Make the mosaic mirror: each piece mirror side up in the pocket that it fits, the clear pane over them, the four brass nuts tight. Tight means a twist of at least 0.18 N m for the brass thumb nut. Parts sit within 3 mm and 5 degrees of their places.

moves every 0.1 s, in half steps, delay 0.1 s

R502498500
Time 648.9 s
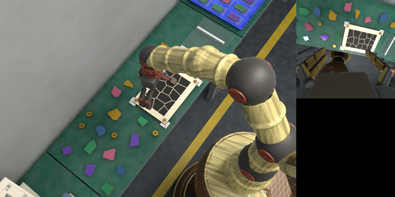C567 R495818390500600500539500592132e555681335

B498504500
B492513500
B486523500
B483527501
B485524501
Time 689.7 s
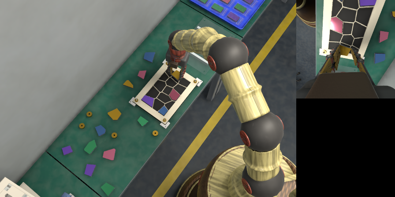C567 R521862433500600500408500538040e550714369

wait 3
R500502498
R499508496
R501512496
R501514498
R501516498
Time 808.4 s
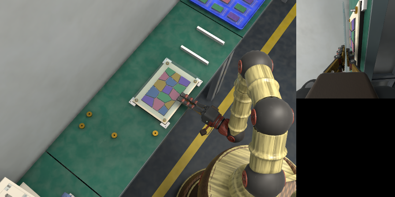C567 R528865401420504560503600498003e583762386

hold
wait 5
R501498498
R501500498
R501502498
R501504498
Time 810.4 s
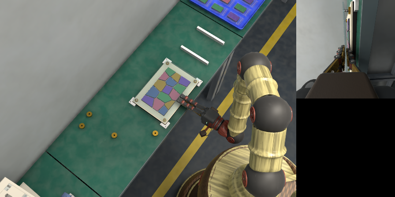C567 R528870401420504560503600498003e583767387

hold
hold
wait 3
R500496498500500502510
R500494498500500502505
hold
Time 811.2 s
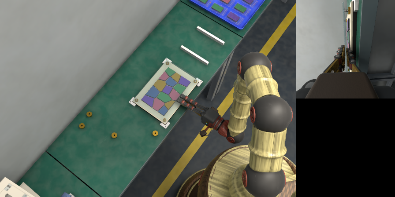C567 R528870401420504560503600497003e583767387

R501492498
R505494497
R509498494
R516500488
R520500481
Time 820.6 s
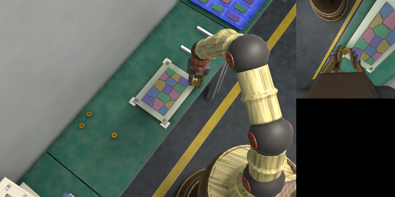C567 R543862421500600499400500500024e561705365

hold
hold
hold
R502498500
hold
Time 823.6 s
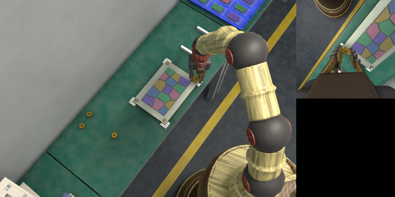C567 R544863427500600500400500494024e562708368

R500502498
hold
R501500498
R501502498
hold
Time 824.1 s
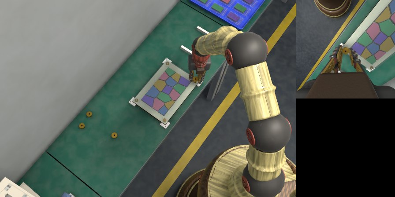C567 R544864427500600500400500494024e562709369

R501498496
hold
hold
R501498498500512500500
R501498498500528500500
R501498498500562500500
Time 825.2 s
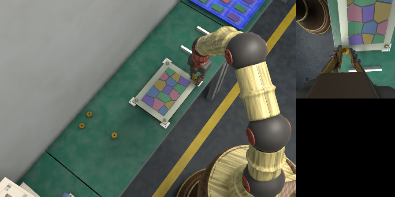C567 R544865427500600500429500571024e562709369

R501498498500610500500
R502498500500610500500
R502498500500610500500
R502498500500610498500
R502498500500610498500
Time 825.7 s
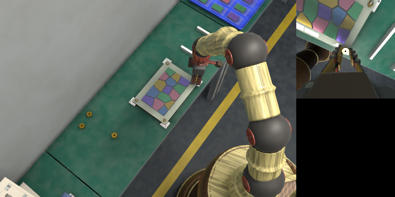C567 R544865427500600500524500597023e562710369

R502498500500610500500
R502498500502610500500
R502498500502608500500
R502498500502608500500
R502498500502610500500
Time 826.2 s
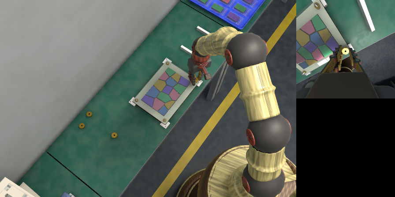C567 R544865427500600500595500530023e562710369

R502498500500610498500
R502498500500610498500
R501498498501610498500
R501498498501610498500
R501498498502610500500
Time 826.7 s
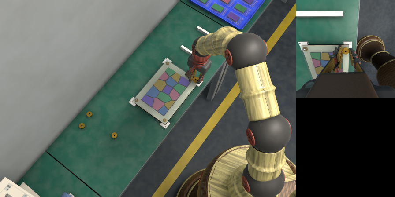C567 R544865426500600500575500434023e562710369

R501498498500610500500
R501498498500610500500
R501498498500610498500
R501498498500610498500
R501498498500610498500
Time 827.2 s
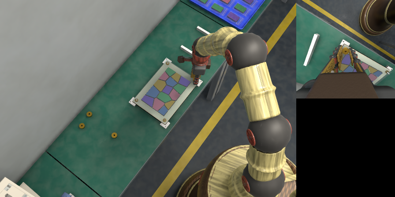C567 R544865427499600500483500402023e562710369

R501498498502610500500
R501498498501602498500
R501498498500564498500
hold
R501498498500504500500
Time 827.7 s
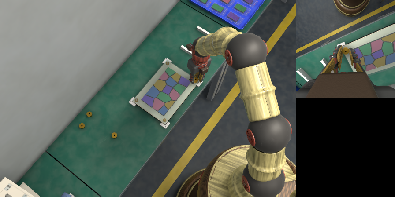C567 R544865427500600500413500451023e562710369

hold
R501498498500498500510
R501498498500496500509
R501498498500490500500
R501498498500478500500
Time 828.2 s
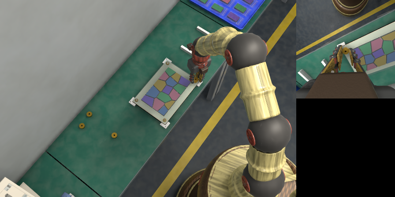C567 R544865427500600500413500451024e562710369

R501498498502464500500
R501496498502434500500
R501496496500406502500
R501496496500394502500
R501496498500392500500
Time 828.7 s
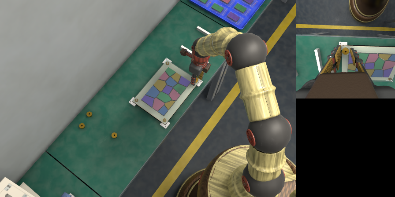C567 R544865426500600500454500411033e562710369

R501496498500390500500
R501496498500392500500
R501496498500392500500
R501496498500392500500
R501498498500392500500
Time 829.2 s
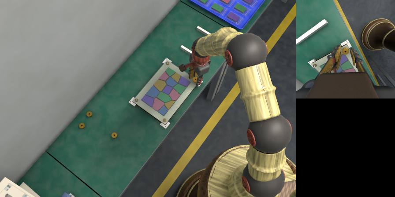C567 R544865427500600500552500414033e562710369

R502498500498392500500
R502496500498390500500
R502496500500390502500
R501496498500392502500
R501496498500392502500
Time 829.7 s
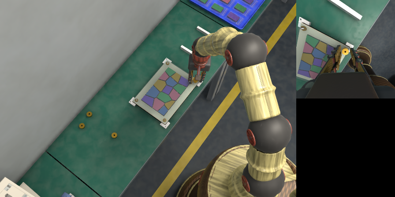C567 R544865427500600500600500499033e562710369

R500496498500392500500
R500496498500392500500
R500498498500392500500
R500498500500392502500
R500496498500390502500
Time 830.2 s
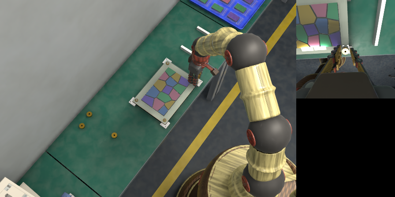C567 R544865427500600500554500584033e562710369

R501496498500390502500
R501496498502392500500
R501496498502392500500
R500496498500392502500
R500496498500392502500
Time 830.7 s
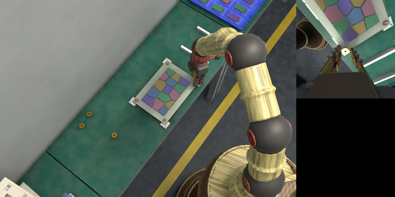C567 R544865427500600500457500590033e562710369

R501496498500392500500
R501496496500390500500
R499496496500390500500
R500496498500400502500
R501496498500438502500
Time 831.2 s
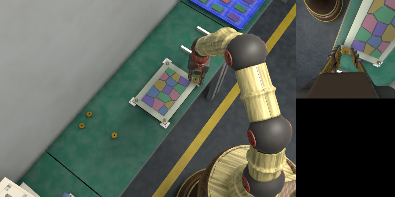C567 R544865427500600500401500511033e562710368

R501498498500478500500
R501496498500496500500
hold
R501496498
R501498498500502500489
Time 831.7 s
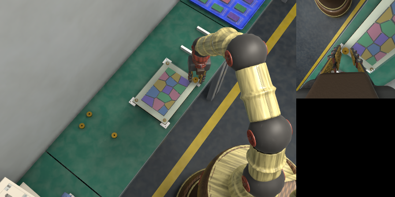C567 R544865427500600500400500492033e562710368

hold
R501496498500504500500
R501496498502510500500
R501496498502520500500
R500496498500540500500
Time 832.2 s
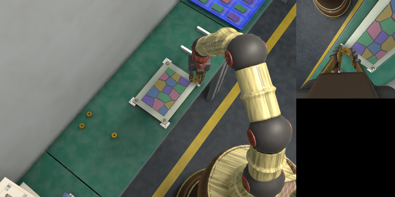C567 R544865427500600500400500498024e562710368

R500496498500562500496
R500496498500582500500
R500496498500598500500
R500496498500604500500
R501496498500606500500
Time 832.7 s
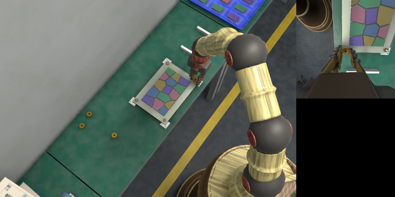C567 R544865427500600500417500556024e562710368

R502496500500606500500
R502496500500606500500
R502496500500604500500
R502496500500604498500
R502496500500606498500
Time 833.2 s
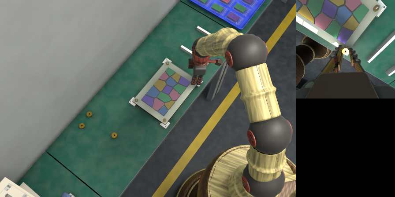C567 R544865427500600500510500600023e562710368

R502496500500606500500
R502496500500606500500
R502496500502606500500
R501496498502606500500
R501496498502606500500
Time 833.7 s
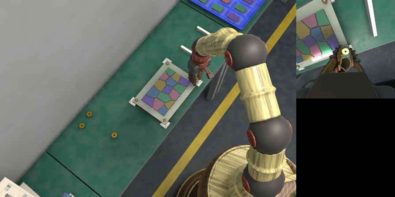C567 R544865427500600500589500546023e562711369

R501496498500604500500
R501496498500604500500
R501496498500606498500
R501496498500606498500
R501496498501606498500
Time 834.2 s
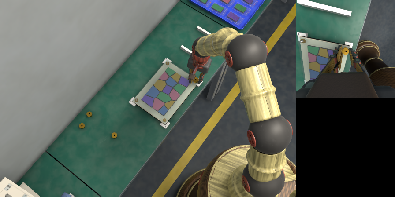C567 R544866427500600500588500452023e562711368

R501496498502606500500
R501496498500604500500
R501496498500604500500
R501496498500606498500
R501496498500606498500
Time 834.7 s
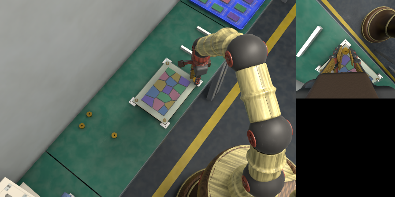C567 R544866427499600500508500400023e562711368

R501496498500606498500
R501496498502606500500
R501496498502606500500
R501496498500598498500
R501496498500560498500
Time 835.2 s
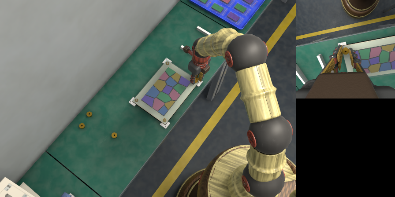C567 R544866427499600500422500438023e562711368

R501496498500522500500
hold
hold
R501496498500496500510
R501496498500490500509
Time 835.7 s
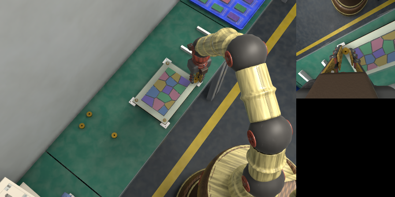C567 R544866427500600500412500453023e562711368

R501496498500478500500
R501496498500464500500
R501496498500434500500
R501496498500406500500
R501496496500394502500
